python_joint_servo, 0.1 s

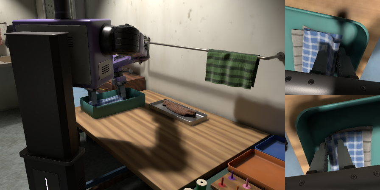R joints 74 -1 80 47 -72 -96 -64, 567 -17 42, -1 -17 -99, -57 -81 15, 24. L joints 69 41 82 107 -79 -85 57, 401 99 42, -11 -10 -99, 57 81 -15, 24. Torso joints 822. Base. Camera -804 -586 536, 90 29 -32, 30 -95 -1
right.servo_j([1.294, -0.023, 1.390, 0.829, -1.259, -1.677, -1.115])
right.gripper.move(0.024)
left.servo_j([1.202, 0.707, 1.436, 1.865, -1.381, -1.487, 1.003])
left.gripper.move(0.024)
torso.move(0.822)
base.move(0.000, 0.000, 0.000)

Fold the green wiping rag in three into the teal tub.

right.servo_j([1.324, 0.041, 1.399, 0.944, -1.278, -1.628, -1.088])
left.servo_j([1.251, 0.704, 1.413, 1.905, -1.389, -1.541, 1.083])
